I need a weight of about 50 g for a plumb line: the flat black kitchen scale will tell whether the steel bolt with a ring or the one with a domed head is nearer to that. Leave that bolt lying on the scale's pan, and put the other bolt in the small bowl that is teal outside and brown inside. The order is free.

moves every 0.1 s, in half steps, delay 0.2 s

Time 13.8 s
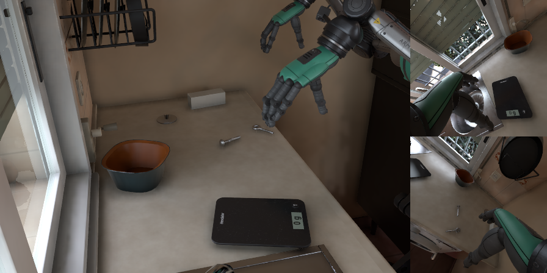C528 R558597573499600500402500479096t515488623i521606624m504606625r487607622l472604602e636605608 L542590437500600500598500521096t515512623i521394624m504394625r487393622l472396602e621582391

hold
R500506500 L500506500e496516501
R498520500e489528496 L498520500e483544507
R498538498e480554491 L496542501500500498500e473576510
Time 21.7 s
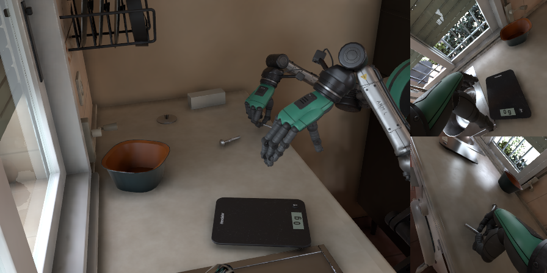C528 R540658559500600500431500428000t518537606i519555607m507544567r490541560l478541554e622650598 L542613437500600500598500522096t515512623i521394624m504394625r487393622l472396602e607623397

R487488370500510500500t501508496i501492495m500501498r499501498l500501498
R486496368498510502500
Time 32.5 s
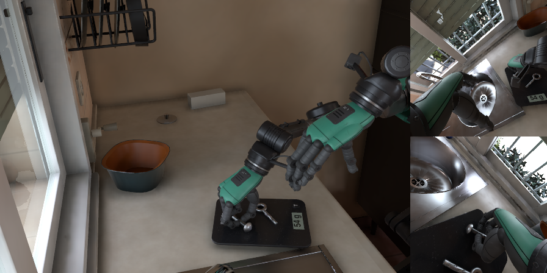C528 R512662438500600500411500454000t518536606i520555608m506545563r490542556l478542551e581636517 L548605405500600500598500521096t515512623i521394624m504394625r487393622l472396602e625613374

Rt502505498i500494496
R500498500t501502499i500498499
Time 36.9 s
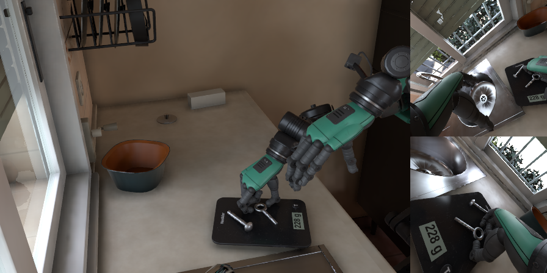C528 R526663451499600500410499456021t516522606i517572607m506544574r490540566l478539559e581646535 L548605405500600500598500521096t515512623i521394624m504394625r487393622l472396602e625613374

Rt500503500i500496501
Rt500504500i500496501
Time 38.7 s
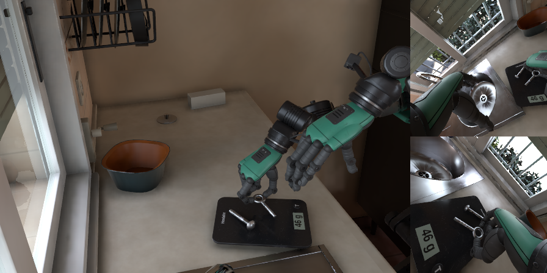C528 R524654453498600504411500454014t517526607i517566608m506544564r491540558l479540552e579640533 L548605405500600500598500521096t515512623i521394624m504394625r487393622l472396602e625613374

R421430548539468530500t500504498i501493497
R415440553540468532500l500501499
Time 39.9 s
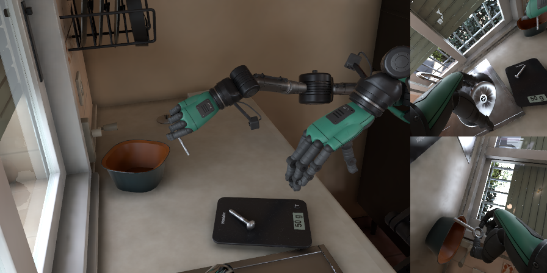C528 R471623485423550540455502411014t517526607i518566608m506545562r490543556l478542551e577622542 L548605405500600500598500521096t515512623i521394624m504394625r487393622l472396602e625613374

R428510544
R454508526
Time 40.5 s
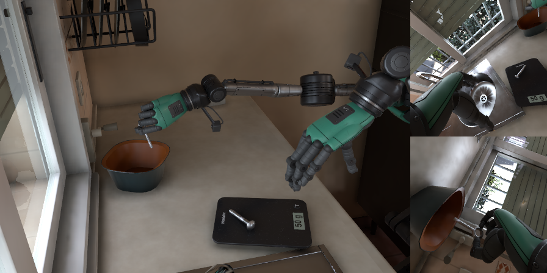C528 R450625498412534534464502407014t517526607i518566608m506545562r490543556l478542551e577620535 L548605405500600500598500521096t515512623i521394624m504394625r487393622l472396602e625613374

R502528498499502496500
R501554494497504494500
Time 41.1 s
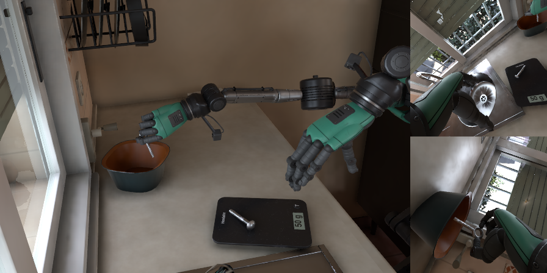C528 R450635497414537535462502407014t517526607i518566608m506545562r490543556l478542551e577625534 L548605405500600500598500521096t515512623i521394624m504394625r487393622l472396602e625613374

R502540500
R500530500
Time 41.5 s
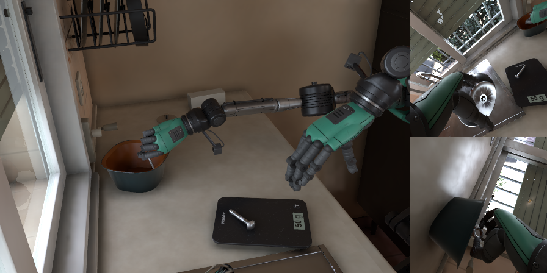C528 R450644497415537536462502408014t517526607i518566608m506545562r490543556l478542551e577628534 L548605405500600500598500521096t515512623i521394624m504394625r487393622l472396602e625613374

hold
hold
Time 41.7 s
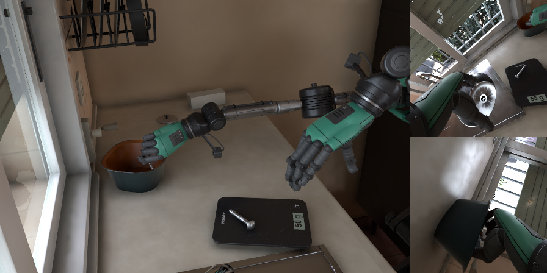C528 R450647497415538536462502408014t517526607i518566608m506545562r490543556l478542551e577629534 L548605405500600500598500521096t515512623i521394624m504394625r487393622l472396602e625613374

hold
hold
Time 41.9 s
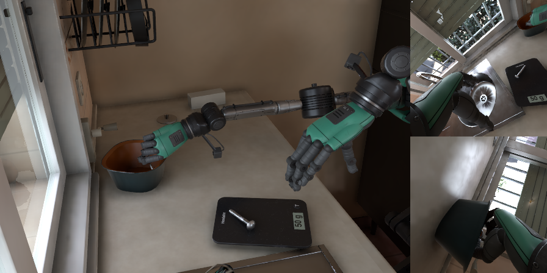C528 R450647497415538536462502408014t517526607i518566608m506545562r490543556l478542551e577629533 L548605405500600500598500521096t515512623i521394624m504394625r487393622l472396602e625613374

hold
R502496500
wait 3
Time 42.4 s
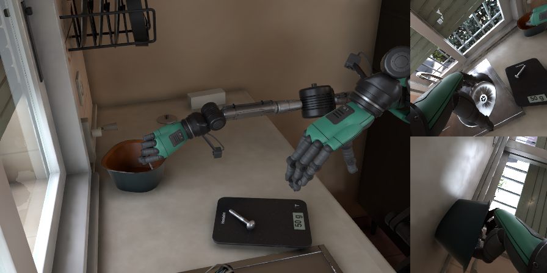C528 R450646497415538536462502408014t517526607i518566608m506545562r490543556l478542551e577629534 L548605405500600500598500521096t515512623i521394624m504394625r487393622l472396602e625613374

Rt500503499i500495498
R500496500t499500500i500499500
Rt500499500i500501500
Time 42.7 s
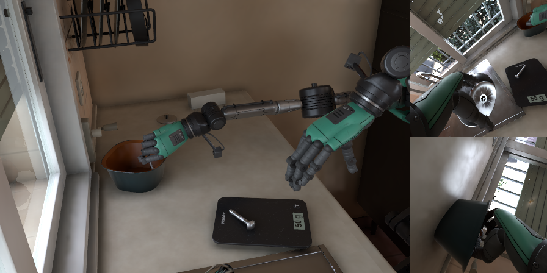C528 R450646497415538536462502408014t517526607i518566608m506545562r490543556l478542551e577629534 L548605405500600500598500521096t515512623i521394624m504394625r487393622l472396602e625613374

R500494500t500498500i501502500
R500488500t500497500i500502500
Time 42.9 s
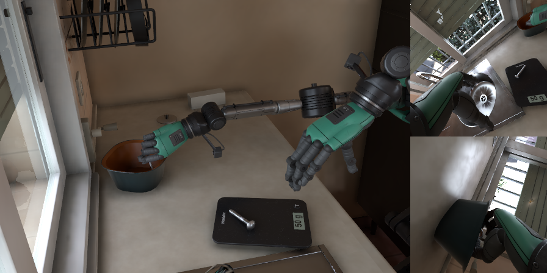C528 R450646497415538536462502408015t517526607i517566608m506545562r490543556l478542551e577629534 L548605405500600500598500521096t515512623i521394624m504394625r487393622l472396602e625613374

R502478500t499493501i499508500m500499505r500498504l501498504
R502462500t499494500m500499506r500499504l500499503
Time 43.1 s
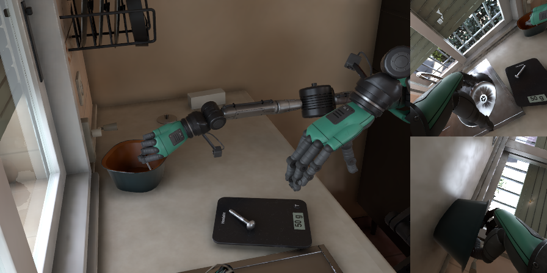C528 R450646497415538536462502408016t517525607i518567608m506545562r490543556l478542551e577628533 L548605405500600500598500521096t515512623i521394624m504394625r487393622l472396602e625613374

R502448502500498502500m500501507r500498507l501498506
R502438502i499502500m500500506l500499502
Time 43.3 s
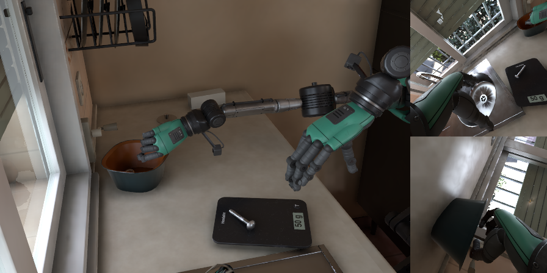C528 R450644497415538536462502408020t517522607i518570608m506545563r490542556l478542551e577627533 L548605405500600500598500521096t515512623i521394624m504394625r487393622l472396602e625613374

R502436502501498504500m500500505r500500504l500500502
R502438502501498504500m500499504r500500502l500500502
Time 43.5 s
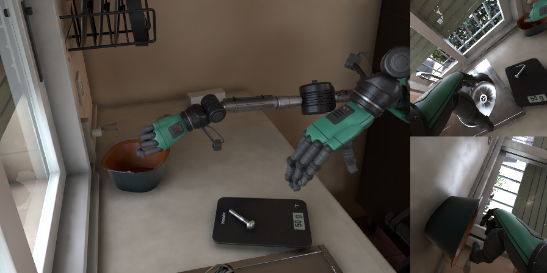C528 R450637497414538536462502407026t516518607i517575608m506545569r490541561l478540555e577624534 L548605405500600500598500521096t515512623i521394624m504394625r487393622l472396602e625613374

R507440503501498504500r500500502e500474514
R525444506r500500502e502488550
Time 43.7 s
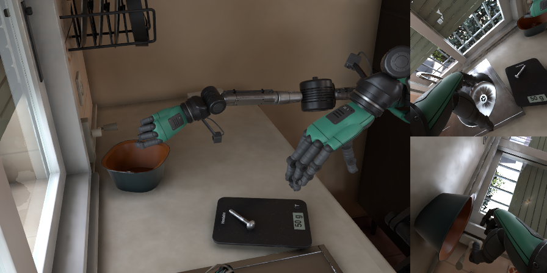C528 R450633497414537535463502407026t516518607i516575608m506544572r490540563l478540556e577623534 L548605405500600500598500521096t515512623i521394624m504394625r487393622l472396602e625613374

R550448510r500500502l501500501e505502582
R578460516l501500501e514516607
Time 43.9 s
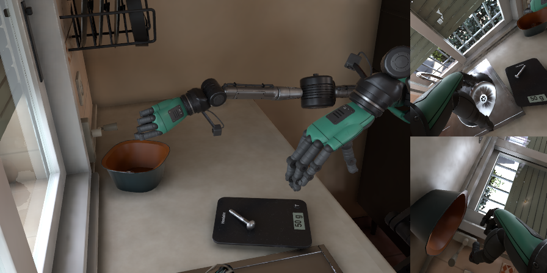C528 R451627497413536535463502407026t516518607i516575608m506544574r490541564l478540557e577620535 L548605405500600500598500521096t515512623i521394624m504394625r487393622l472396602e625613374

R601470522
R605484521l500499501
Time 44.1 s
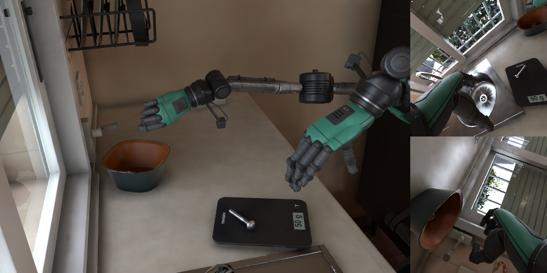C528 R455621498413535535464502407026t516518607i516575608m506544574r490541566l478540558e577620542 L548605405500600500598500521096t515512623i521394624m504394625r487393622l472396602e625613374

R590488518
R560494510
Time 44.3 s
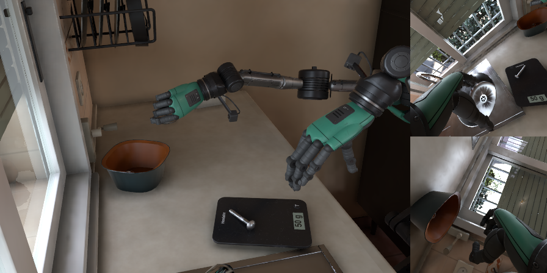C528 R464618500413535535464501407026t516518607i516575608m506544574r490541566l479540559e579622554 L548605405500600500598500521096t515512623i521394624m504394625r487393622l472396602e625613374

R529498505
hold
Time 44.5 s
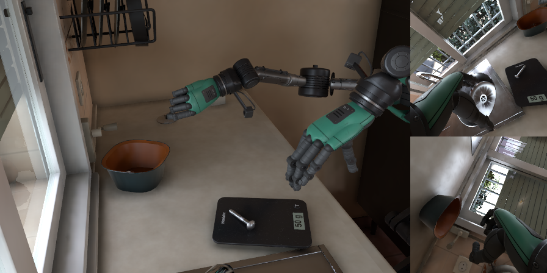C528 R476616502413535534464501407026t516518607i516575608m506544574r490540566l478539559e582625565 L549605405500600500598500521096t515512623i521394624m504394625r487393622l472396602e625613374

hold
hold
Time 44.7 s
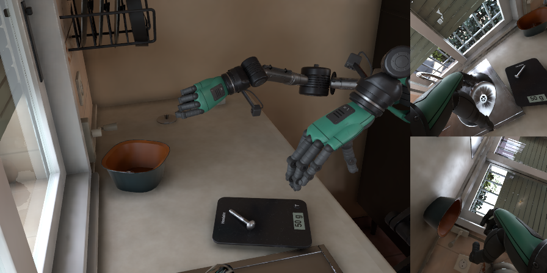C528 R478616503413535535464501407026t516518607i516575608m506544574r490540566l478539559e583625565 L549605405500600500598500521096t515512623i521394624m504394625r487393622l472396602e625613374

hold
hold
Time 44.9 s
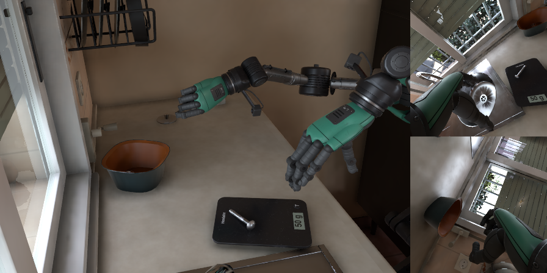C528 R477616503413535535463501407026t516518607i516575608m506544574r490540566l478539559e583625565 L548605405500600500598500521096t515512623i521394624m504394625r487393622l472396602e625613374

hold
hold
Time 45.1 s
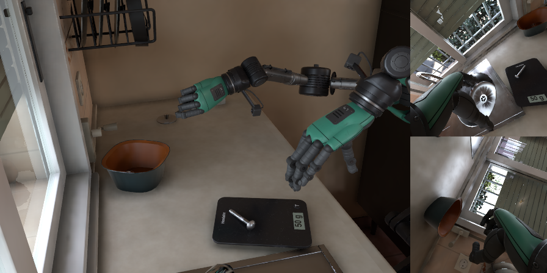C528 R477616503413535535463501407026t516518607i516575608m506544574r490540566l478539559e583625565 L548605405500600500598500521096t515512623i521394624m504394625r487393622l472396602e625613374

hold
hold
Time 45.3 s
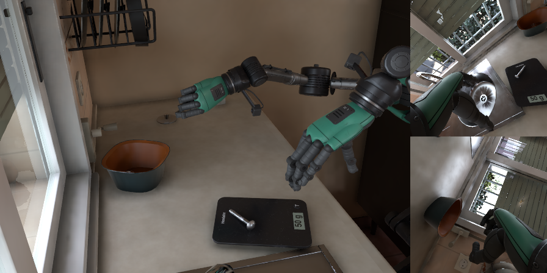C528 R477616503413535535463501407026t516518607i516575608m506544574r490540566l478539559e583625565 L548605405500600500598500521096t515512623i521394624m504394625r487393622l472396602e625613374

hold
hold
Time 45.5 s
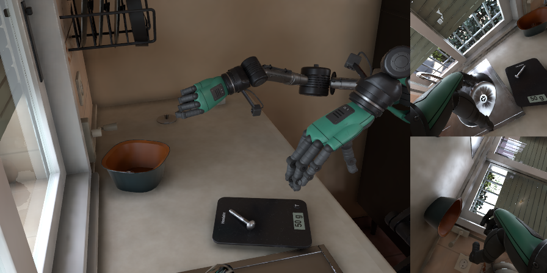C528 R477616503413535535463501407026t516518607i516575608m506544574r490540566l478539559e583625565 L548605405500600500598500521096t515512623i521394624m504394625r487393622l472396602e625613374

done
